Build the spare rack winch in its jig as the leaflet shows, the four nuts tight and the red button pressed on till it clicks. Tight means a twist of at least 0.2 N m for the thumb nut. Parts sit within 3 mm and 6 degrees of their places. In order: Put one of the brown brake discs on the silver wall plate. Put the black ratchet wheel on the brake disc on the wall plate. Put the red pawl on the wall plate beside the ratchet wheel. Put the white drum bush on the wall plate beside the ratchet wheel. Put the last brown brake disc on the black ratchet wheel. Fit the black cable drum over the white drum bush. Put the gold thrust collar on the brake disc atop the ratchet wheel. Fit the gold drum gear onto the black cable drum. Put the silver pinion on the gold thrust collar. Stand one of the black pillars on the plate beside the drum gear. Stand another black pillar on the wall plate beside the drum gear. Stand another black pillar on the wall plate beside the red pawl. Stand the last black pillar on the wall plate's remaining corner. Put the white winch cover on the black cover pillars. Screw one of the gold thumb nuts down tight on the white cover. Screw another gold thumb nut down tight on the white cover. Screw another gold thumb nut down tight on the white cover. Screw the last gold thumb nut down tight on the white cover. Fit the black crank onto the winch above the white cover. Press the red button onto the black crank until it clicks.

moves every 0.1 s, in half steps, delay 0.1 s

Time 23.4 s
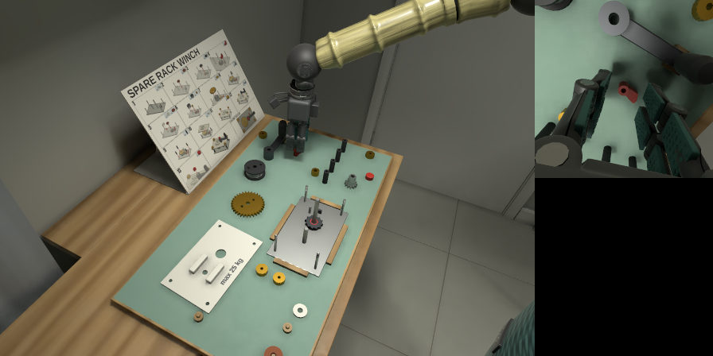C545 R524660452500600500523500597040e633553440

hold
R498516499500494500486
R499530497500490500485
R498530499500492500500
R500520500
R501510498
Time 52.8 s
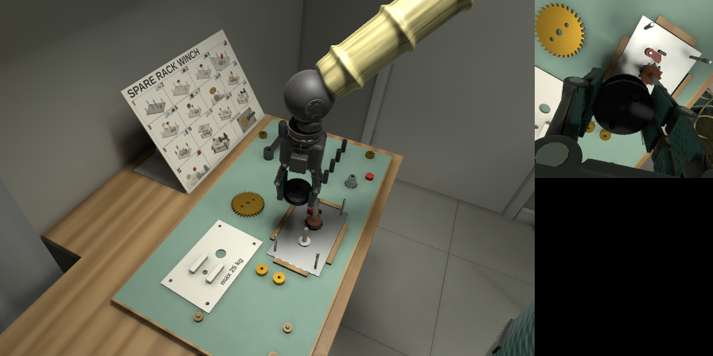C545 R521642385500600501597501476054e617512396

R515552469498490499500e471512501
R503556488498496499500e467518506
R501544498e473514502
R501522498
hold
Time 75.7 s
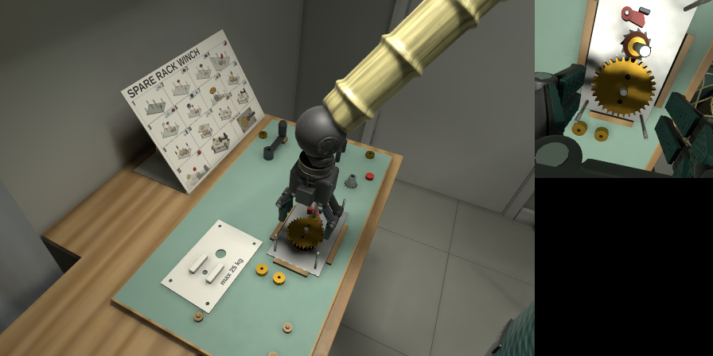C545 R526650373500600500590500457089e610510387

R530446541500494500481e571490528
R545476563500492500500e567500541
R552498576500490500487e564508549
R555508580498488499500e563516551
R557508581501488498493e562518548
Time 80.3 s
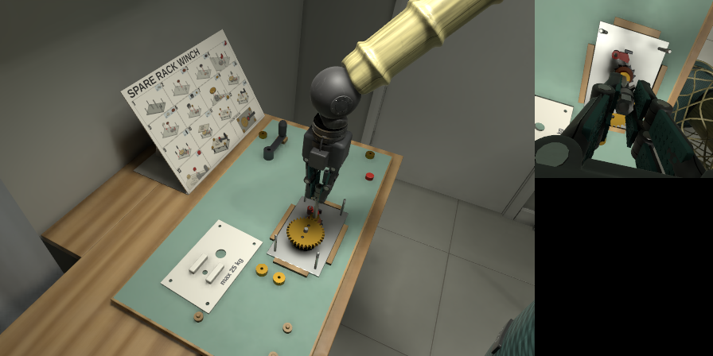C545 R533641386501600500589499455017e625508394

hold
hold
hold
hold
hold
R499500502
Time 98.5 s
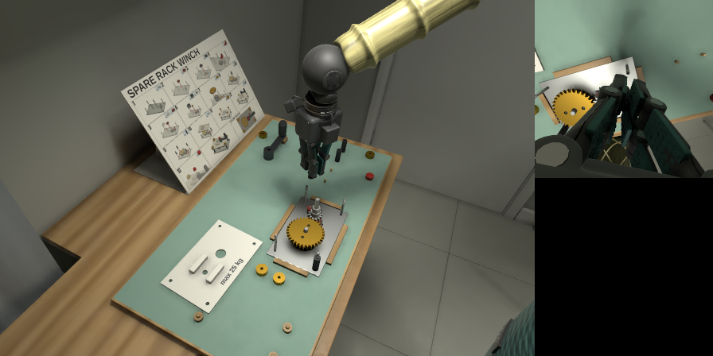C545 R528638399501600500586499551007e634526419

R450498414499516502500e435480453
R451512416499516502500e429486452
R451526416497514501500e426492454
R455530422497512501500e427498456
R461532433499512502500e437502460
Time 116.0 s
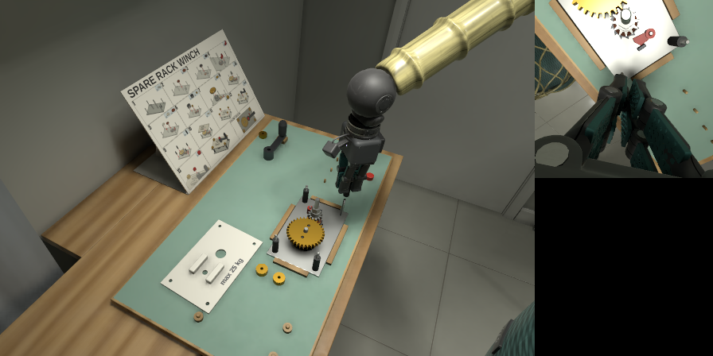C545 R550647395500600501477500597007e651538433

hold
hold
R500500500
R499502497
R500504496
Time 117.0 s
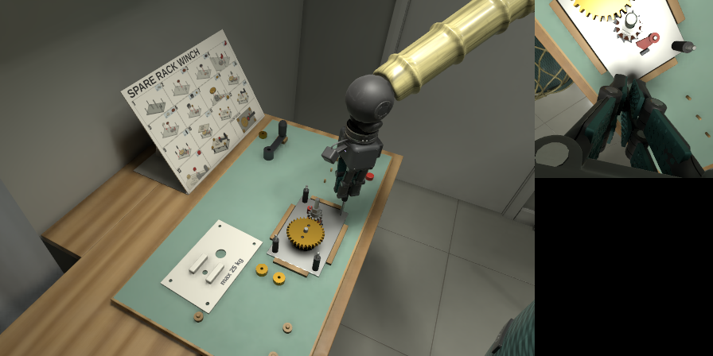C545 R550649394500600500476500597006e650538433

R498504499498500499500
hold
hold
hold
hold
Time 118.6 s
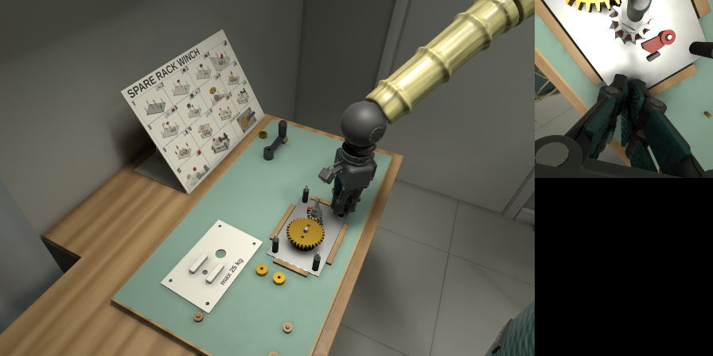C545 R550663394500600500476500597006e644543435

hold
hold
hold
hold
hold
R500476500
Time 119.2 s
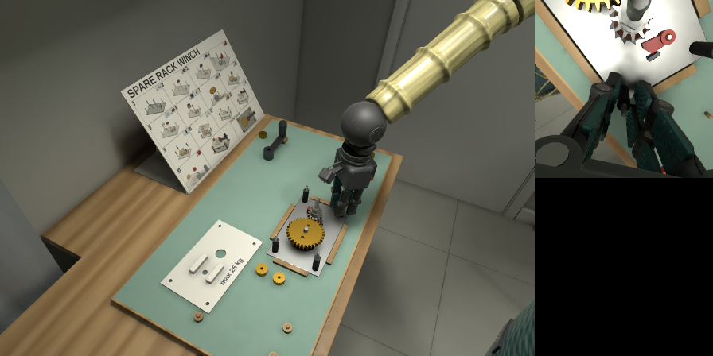C545 R550663394500600500476500597019e644543435

R500452500
R501428498e531480487
R495414496500498500509e534478486
R475424487500494500500e504478484
R452442475501486498521e467480481
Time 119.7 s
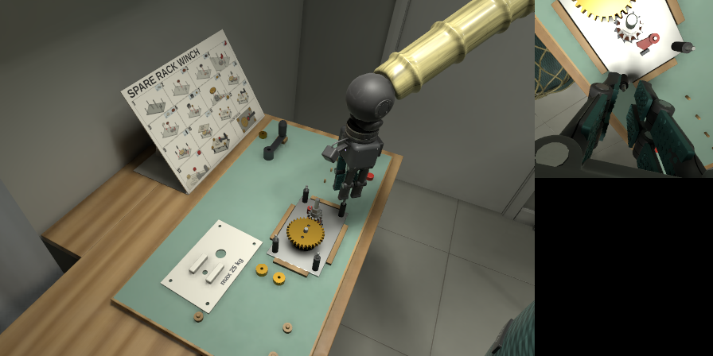C545 R549646394499600500475500597026e650538433

R429472463501480498500e429490483
R415496455500476500515e407500484
R409508453500472500500e399506483
R409508453500472500513e399512481
R410510451499472502500e402516480
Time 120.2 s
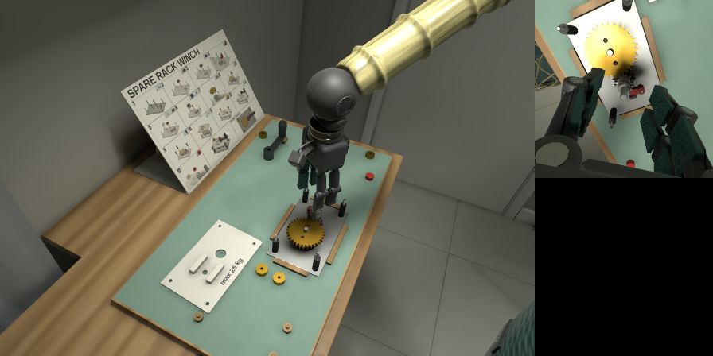C545 R531641384500600500457500590054e631536428

R410512451499472502506e406518480
R409516453499474502500e405524477
R411518454499474502504e408528476
R411520454499472502500e411530473
R411520454499472502504e411532469
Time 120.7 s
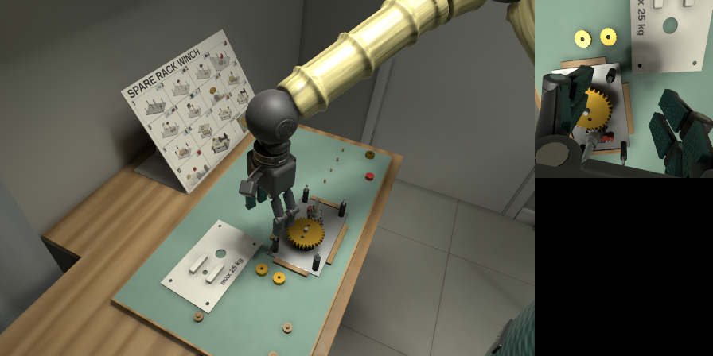C545 R506644371501600500435500576075e605541421

R411522454499474502500e414536468
R413522454501474503503e419538466
R417522456501474503500e423540465
R425522462499478502500e433538467
R448524474499484502500e452530475
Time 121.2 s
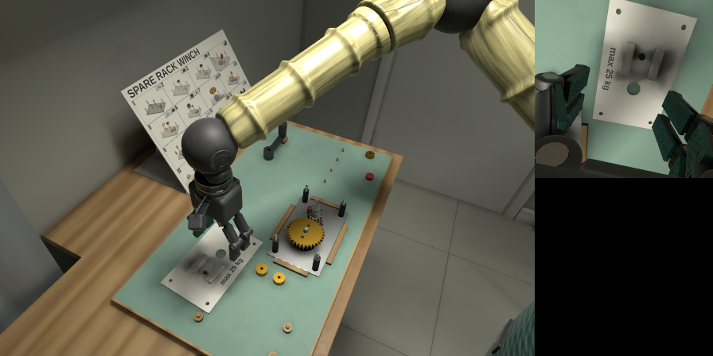C545 R480650357501600500417501555083e581551411

R472526484501492503500e472522488
R490516493e488510497
Re497502501
hold
hold
R501520503500498500494
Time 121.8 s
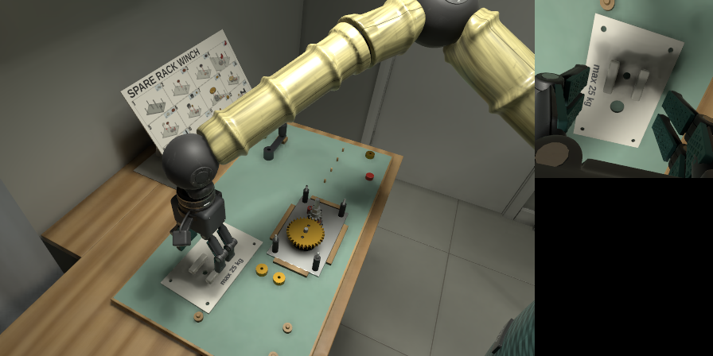C545 R474654354500600500414500551083e574556408

R500540504500498500486
R500552504
R500552504
R502540501
R500526500e496516505
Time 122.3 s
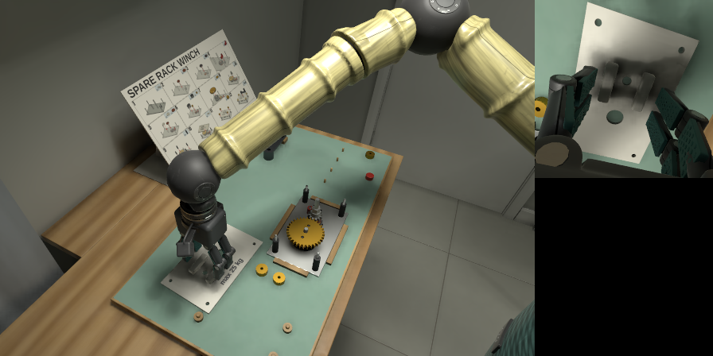C545 R474664355500600500413500550069e571561408

R500512500
hold
R500498500500500500476
hold
hold
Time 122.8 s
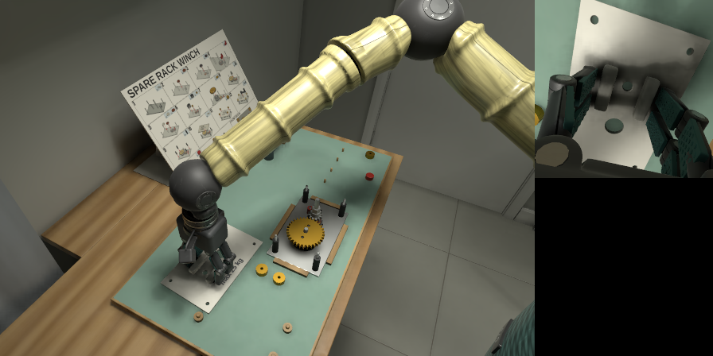C545 R474668355500600500413500550068e570563409

R500500500
hold
hold
R500476500
R500448500
R501420498e520466498
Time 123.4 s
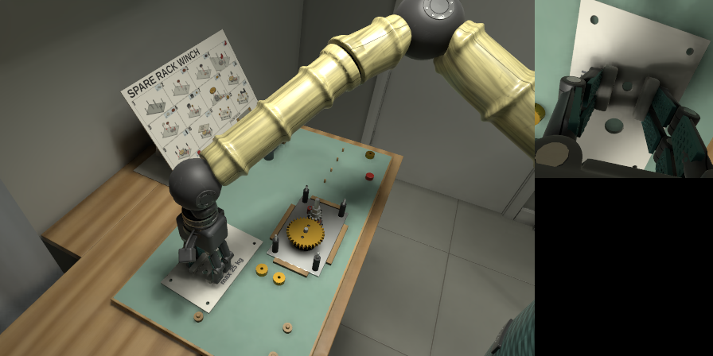C545 R474666356500600500413500550057e571562409

R506408500e527464503
R533420514
R567442526500498500500
R588460533500496500500e581466545
R594470535499496497500e586476549
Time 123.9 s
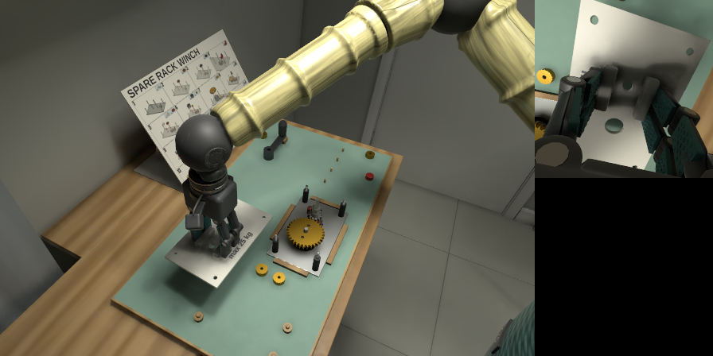C545 R482646358499600501413499549057e583550412

R595478536499496497500e587478546
R597480537499496497500e591480543
R599484538499496497500e591484541
R599486538501496498500e594490540
R595490536501496498500e595494538
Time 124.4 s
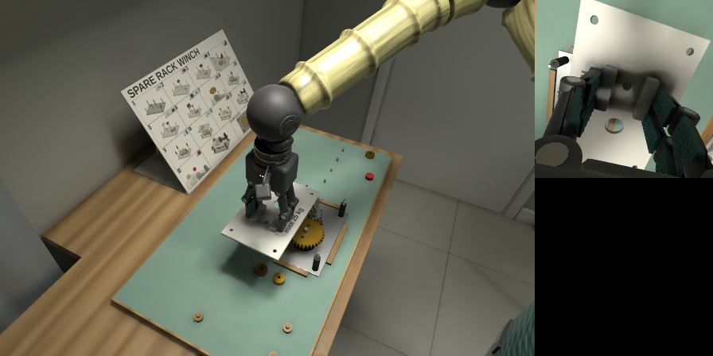C545 R509640369499600500411499546057e608544425

R590500534e585500534
R560526521499498497500e550510526
R528552510e510520517
R507556503e489520511
R502542501e487514505
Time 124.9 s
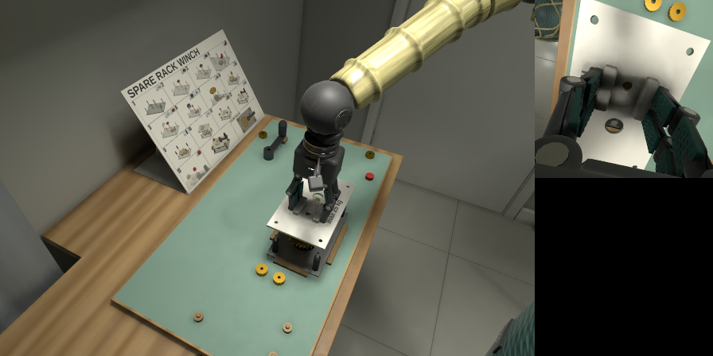C545 R528644376500600500410500543057e625546433

R503522499e493508501
Re498502499
hold
hold
hold
R500502500
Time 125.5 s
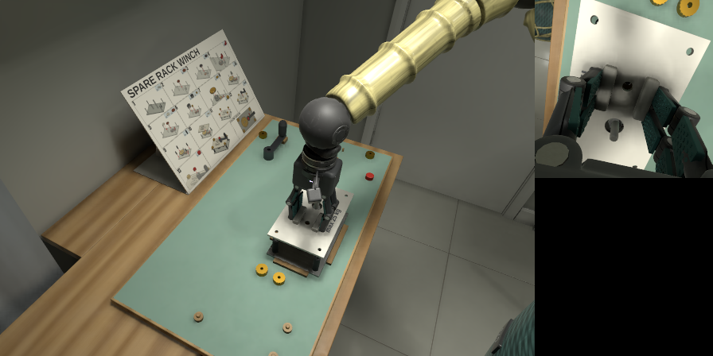C545 R528650376500600500410500544057e623548434

R499508502
R499510502
R500508500
R500508500
R500508500
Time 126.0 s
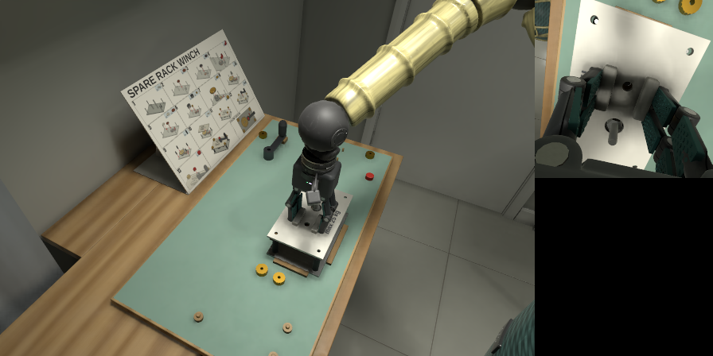C545 R528652376500600500410500544057e622548434

R500510500
R500510500
R499508497
R499508497
R500508500
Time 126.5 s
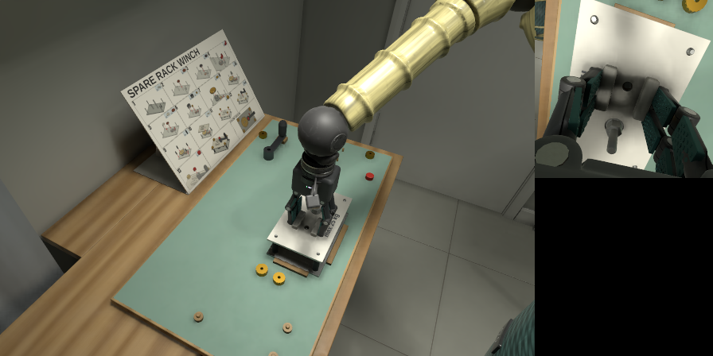C545 R528655376500600500410500544057e621549434

R500508500e498508506
Re498508504
R501502498
R501502498500500500500
hold
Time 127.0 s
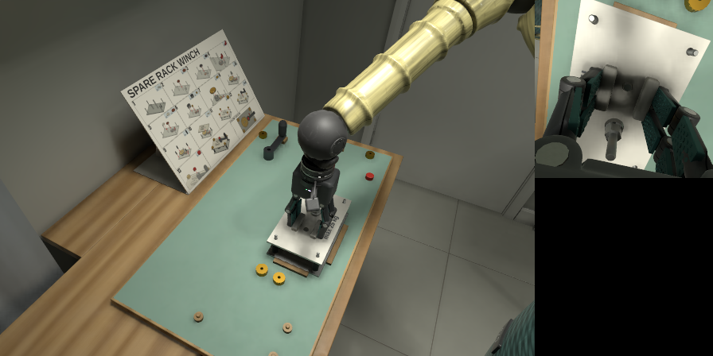C545 R528657377500600500410500544057e621550435

R500498500
hold
hold
hold
R498500499500500500510
R500500500500500500505
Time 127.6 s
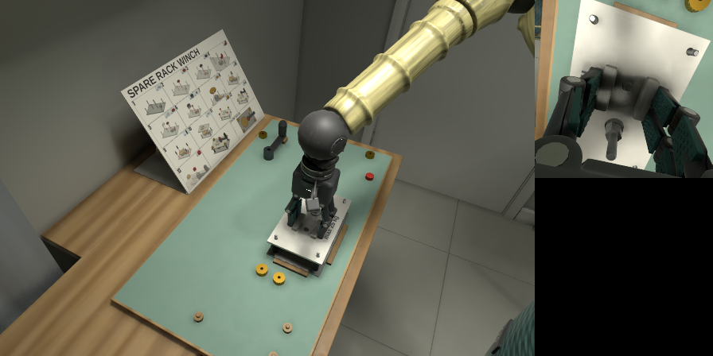C545 R528656377500600500410500543057e621550435

hold
hold
hold
hold
R501478498
R499454497
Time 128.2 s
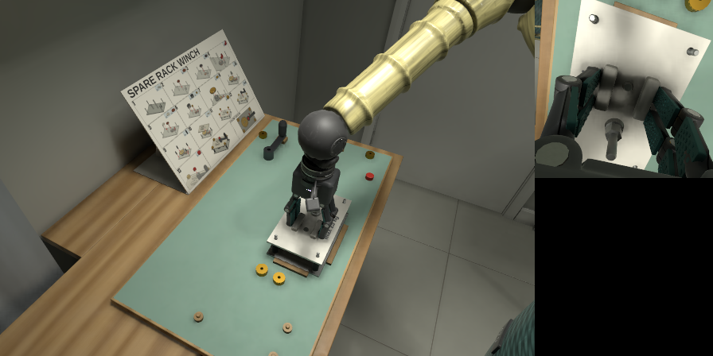C545 R528656377500600500410500543063e621550435

R497430497500494500500e520478493
R495422491500486500497e518480493
R486454477500462500500e492498494
R476494459500436500496e461520499
R470516453500426500500e447532502
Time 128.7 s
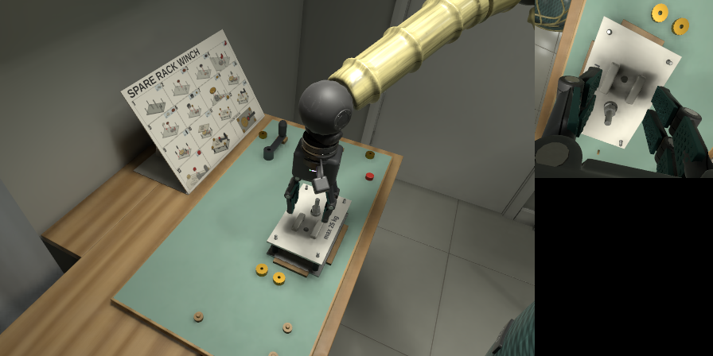C545 R526641373499600500403499523058e624546433

R471520451500424500500e444532498
R473520452500424500500e445530496
R473520452500426500496e445532496
R473520452500426500500e449534498
R473518452499426502500e449534493
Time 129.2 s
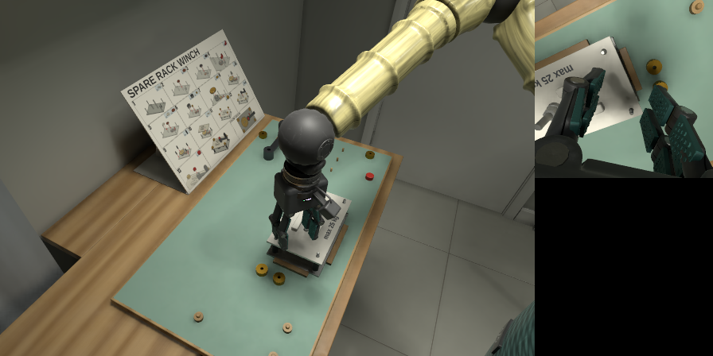C545 R518646359500600500412500452053e609554432

R476518455499430502500e450532490
R478520460500438500500e456532492
R485524470498454499500
R490526483498474499500
R497516492499488502500
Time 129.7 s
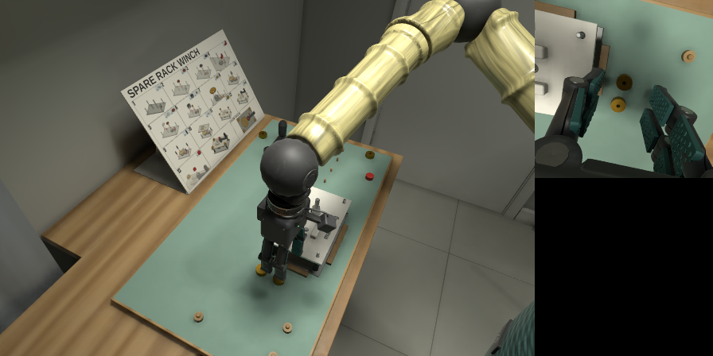C545 R512652350500600500449500414053e596563430

R499504497
hold
hold
R501504498500508500496
R501508498500516500493
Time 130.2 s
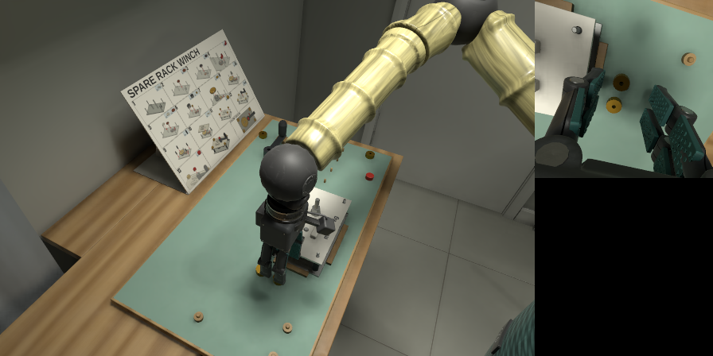C545 R512654349500600500453500412053e594564430

R502512496500524500500
R502514496500530500497e495496496
R502514496500534500500e493498495
R500514496500534500497e492496492
R500516496500534500500e494494493
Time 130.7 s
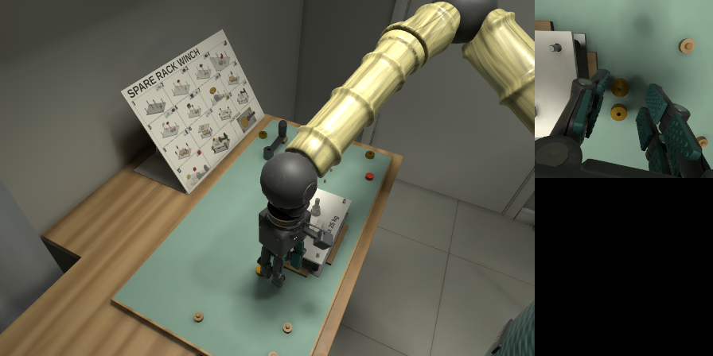C545 R512657348500600500434500425043e593563428

R502516496500534500496e494496493
R502516496500534500500
R502516496500534500497
R500516496500534500500
R500516496500534500500e492494492
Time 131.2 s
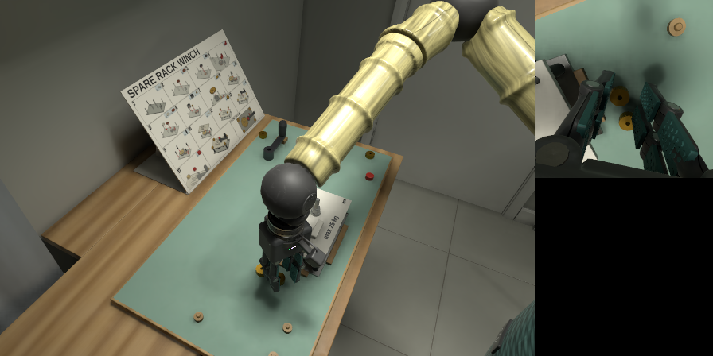C545 R512662347500600500411500454033e592561426

R501516498500532500500e493498495
R501518498500526500500e492500494
R501520498500514500500e493504497
R501522498500504500497e492508499
R500514500e496506500
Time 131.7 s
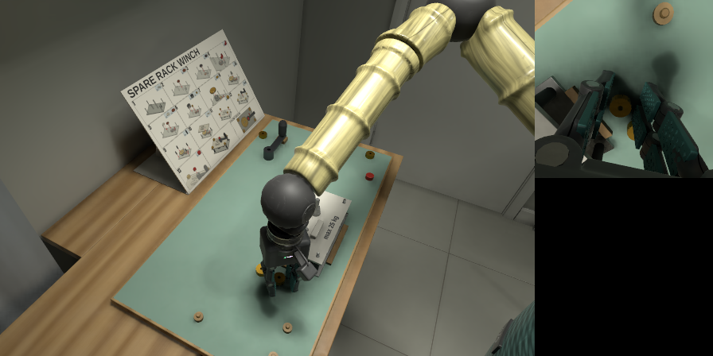C545 R513667346500600500403500475033e589561424

Re498502499
hold
R501498498500500500482
R500500500
hold
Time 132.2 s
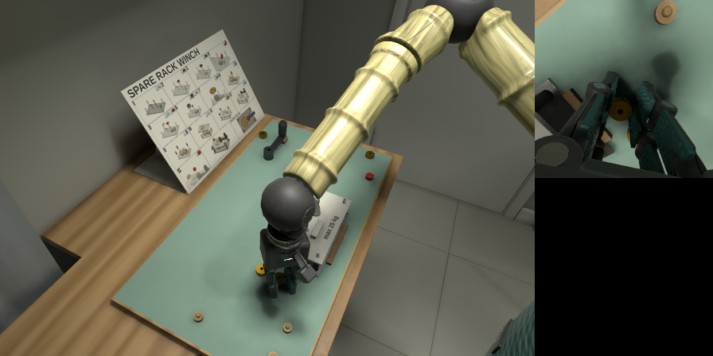C545 R513668346500600500403500475024e589561424

hold
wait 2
R500480500
R500458500e513482499
R501434498e520472498
R502430496e522470494
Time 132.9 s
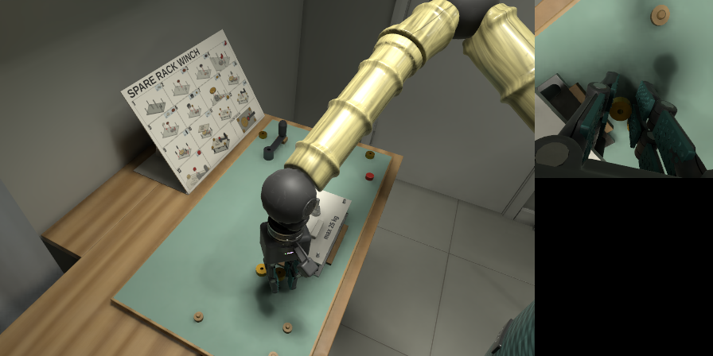C545 R513664346500600500403500475023e591559424

R506476485e503488493
R512534472e478510491
R510558476e471518492
R507554483e475520494
R506538492e484516497
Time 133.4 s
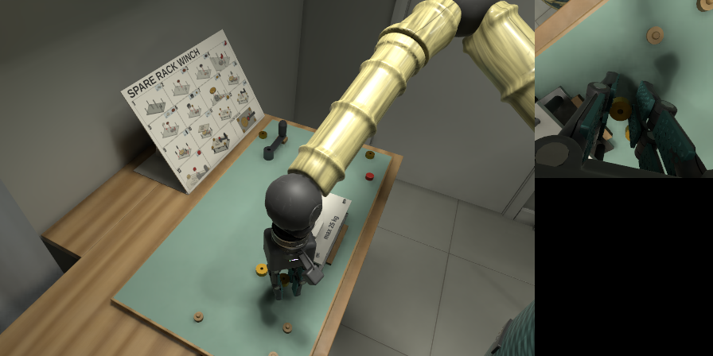C545 R515664342500600500403500475023e589557423

R503522499e492510499
R500510500e496506500
Re498504499
hold
hold
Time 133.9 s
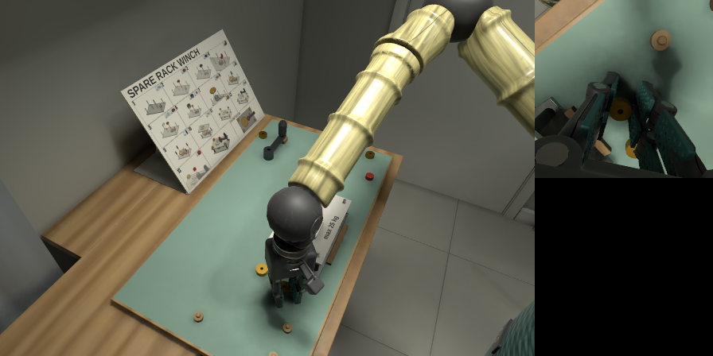C545 R515668341500600500403500475023e587560422

R500500500500500500510
R500500500500500500508
hold
hold
hold
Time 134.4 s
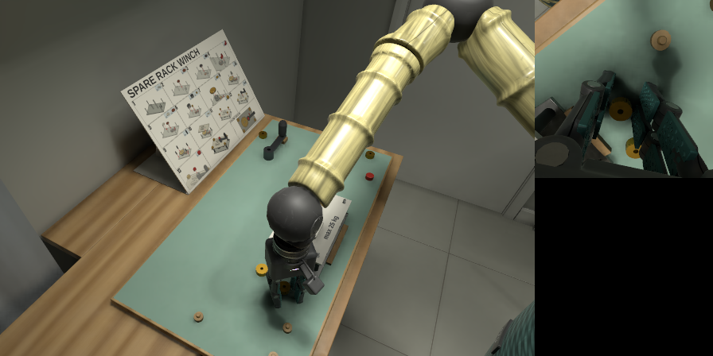C545 R515668341500600500403500475031e587560422

hold
R501480498500498500500
R500458500500492500508
R500444504500470500500e520490509
R500446506500446500514e521504518
R499458508500434500500e516512518
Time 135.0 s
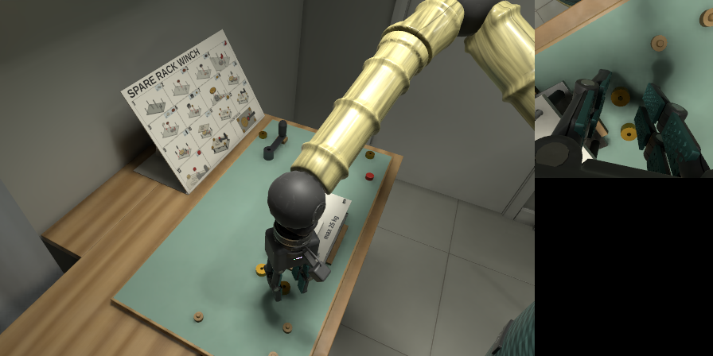C545 R515659342500600500409500459043e590558423

R497472507500428500503e510518517
R497482507500428500500e506524518
R499494508500430500500e503530519
R499514508500436500500e497534516
R498530506500444500500e492536514
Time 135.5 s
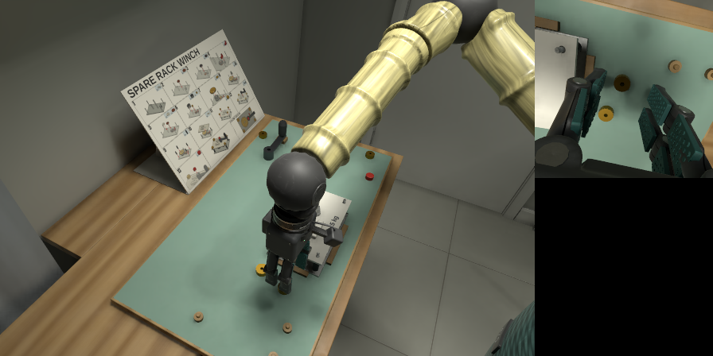C545 R515654344500600500454500411050e593563428

R499536502500466500500e490532509
R500534500
R500520500
hold
hold
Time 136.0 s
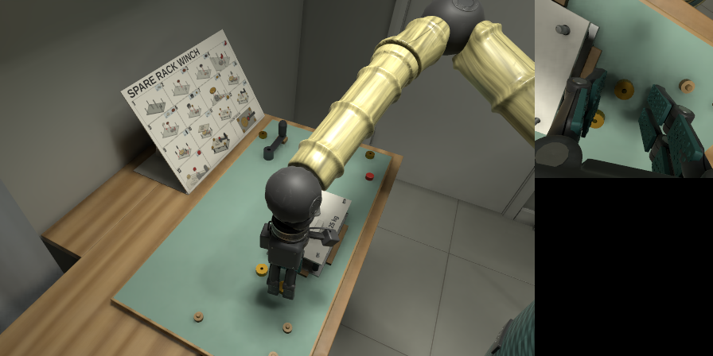C545 R514661345500600500473500404050e591570430

R501518498500500500487
R499536497
R498536499e488520502
R500524500e493516501
R501512498e496508500
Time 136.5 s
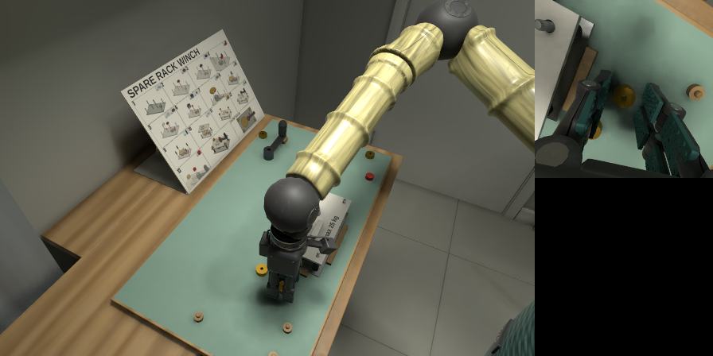C545 R514668345500600500473500404037e589572430

Re498502499
R500500500
R500500500502500501475
hold
R500500500500500500500
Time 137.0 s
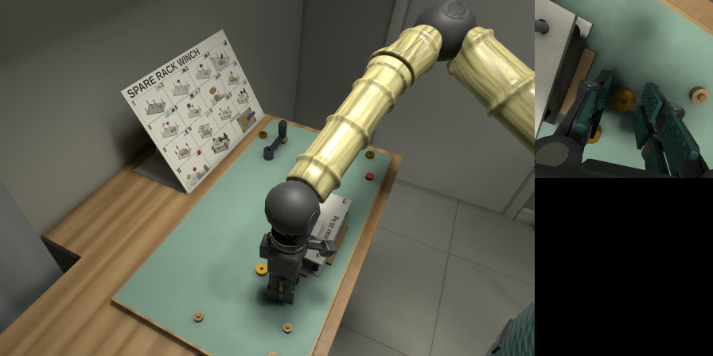C545 R514668344500600500473500404029e589573430

hold
hold
hold
R500482500500500500490
R502460501
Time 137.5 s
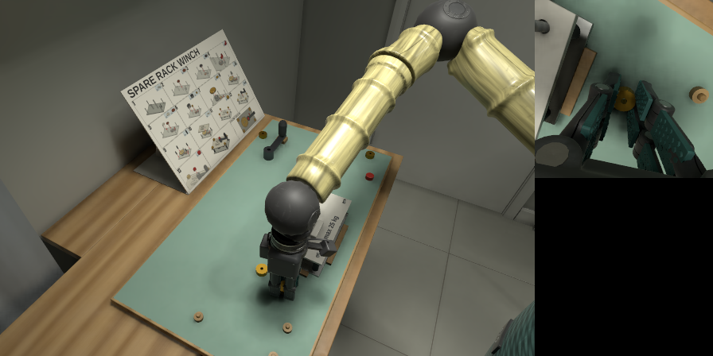C545 R514668345500600500473500404020e589573430

R509440504500494500500e524476506
R519430510500484500500e536478513
R537436526500468500500e553482523
R552450535501454498500e568494535
R559470540499448497500e569508538
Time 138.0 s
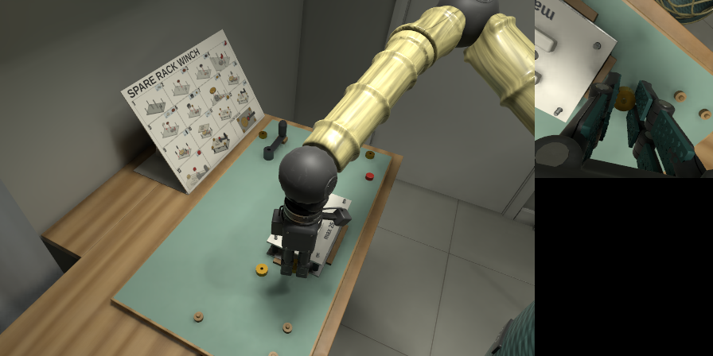C545 R519653348499600500487500401020e598567433

R555490539499450497500e563514535
R541508526501466498500e541518526
R524514515501480498500
R508510506
R502504501500498500500
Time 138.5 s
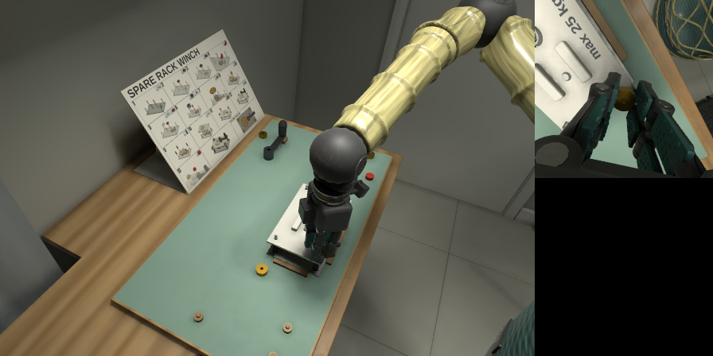C545 R531651356500600500524500403020e612570442

hold
hold
R498502499
R497506501
R497508501
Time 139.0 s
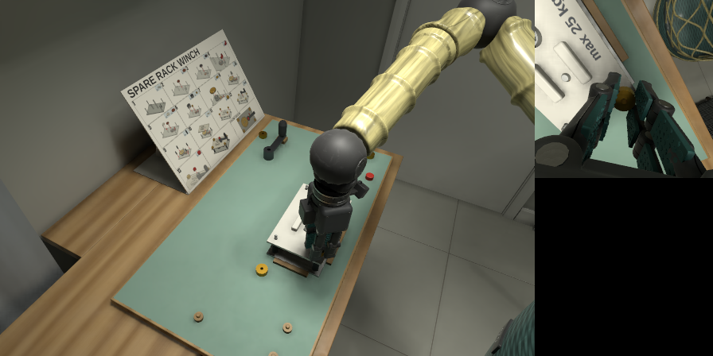C545 R531652356500600500525500403020e612571442

R500510500
R500510500
R500508500
R500508500
R501508498
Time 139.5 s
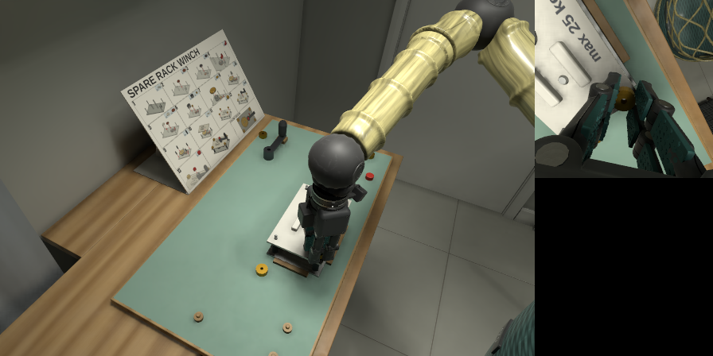C545 R531655357500600500525500403020e612572442

R500506500
R500500500
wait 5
R500500500500544500500
R500500500500588500500e502474490
R500500500502602501500
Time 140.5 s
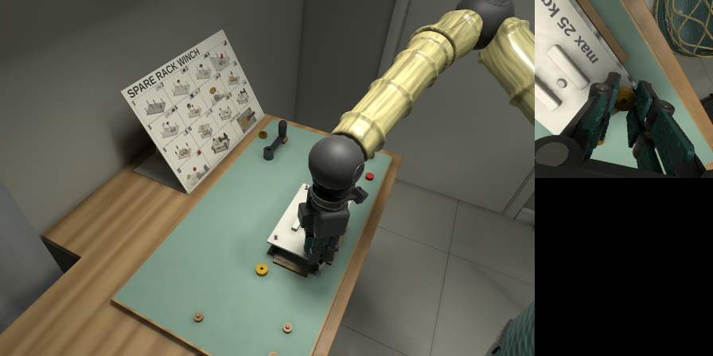C545 R531655357500600499511499401020e612570441

R500500500502602501500e502464486
R498500499501604498500
R498500499501604498500e499464482
R498500499502604501500
R498500499502604501500e499460478
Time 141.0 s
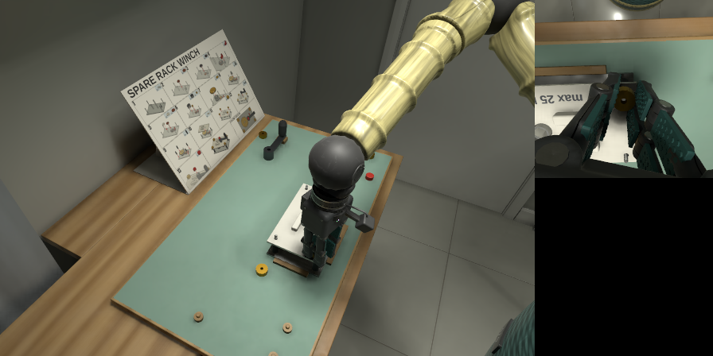C545 R531655357500600500423500436020e612561437

R498500499503602499500
R498498499500604500500e498460475
R498498499500604500500
R498498499501602498500e497456471
R498498499501604498500e498456469
